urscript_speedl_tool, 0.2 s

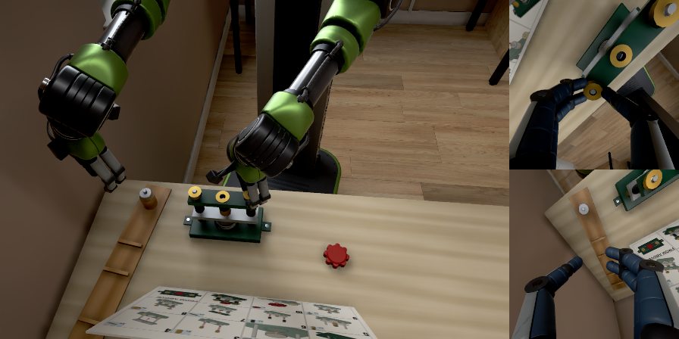R -302 556 401, 0 100 0, 84 0 -54, 33, tips 0 -25 145, 12 24 147, -12 25 147. L -24 645 416, 0 100 -1, -48 1 88, 19, tips 0 18 145, 12 -18 147, -12 -17 146. Base. Camera 1542, -2 80 59, 100 2 0

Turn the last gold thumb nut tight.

speedl(in_tool([0.000, 0.000, 0.000, 0.00, 0.00, 0.00]), a=5) # right
rq_move(188) # right
set_thumb([0.000, 0.000, 0.000]) # right
set_index([0.000, 0.000, 0.000]) # right
set_middle([0.000, 0.000, 0.000]) # right
speedl(in_tool([-0.003, -0.004, 0.001, 0.00, 0.00, 2.12]), a=5) # left
rq_move(247) # left
set_thumb([0.000, 0.000, 0.000]) # left
set_index([0.000, 0.000, 0.000]) # left
set_middle([0.000, 0.000, 0.000]) # left
set_base([0.000, 0.000, 0.00])
